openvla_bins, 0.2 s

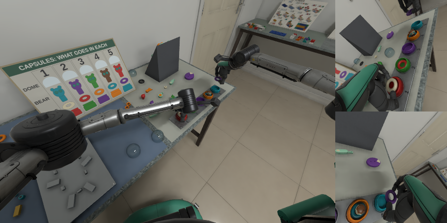R 277 -173 704, -3 65 76, -6 -76 65, 19, tips 17 23 106, 17 70 108, 6 44 66, -10 42 58, -22 41 53. L 63 16 604, -4 65 76, 7 76 -65, 20, tips 17 -22 107, 17 -70 108, 6 -45 65, -10 -41 59, -22 -41 53. Base. Head -14 42. Camera 489, 3 -65 -76

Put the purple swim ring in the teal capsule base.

128 128 128 128 128 128 12 128 128 128 128 128 128 128 128 128 128 128 128 128 128 128 128 128 128 128 128 128 44 128 129 128 128 126 129 128 128 128 128 128 128 128 128 128 128 128 128 128 128
